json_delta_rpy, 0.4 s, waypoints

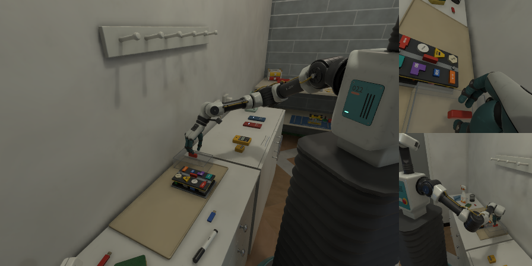R 418 -502 934, 1 0 -100, 93 37 0, 27, tips 15 25 124, 24 68 125, 7 68 125, -10 40 66, -22 39 59. Base. Camera 630 383 1487, -23 -86 -45, -96 27 -3

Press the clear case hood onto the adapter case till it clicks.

{"arm": {"position": {"x": 12.9, "y": -8.6, "z": -5.2}, "rotation": {"roll": 0.0, "pitch": 0.3, "yaw": 24.6}, "thumb": {"thumb_x": 0.0, "thumb_y": -0.3, "thumb_z": 0.3}, "index": {"index_x": 0.0, "index_y": -0.1, "index_z": 0.1}, "middle": {"middle_x": 0.0, "middle_y": -0.1, "middle_z": 0.0}, "ring": {"ring_x": 0.0, "ring_y": -0.1, "ring_z": -0.1}, "little": {"little_x": 0.2, "little_y": 0.0, "little_z": 0.0}}, "base": {"forward": 0.0, "left": -0.1, "turn_left": 0.0}}
